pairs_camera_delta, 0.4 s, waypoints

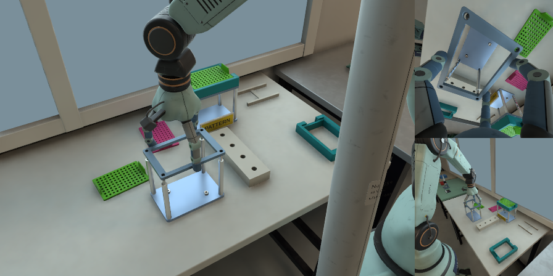R -59 13 761, 1 76 65, -50 -56 66, 109, tips 0 -77 145, 47 32 148, -44 32 147. Base. Camera 634, -2 -77 -64

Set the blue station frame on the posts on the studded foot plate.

position x=+0 y=+9 z=+7 rotation rx=+0.1 ry=-0.3 rz=+0.4 grip=-15 thumb thumb_x=+0 thumb_y=+25 thumb_z=+3 index index_x=-3 index_y=-15 index_z=+0 middle middle_x=+4 middle_y=-19 middle_z=+0
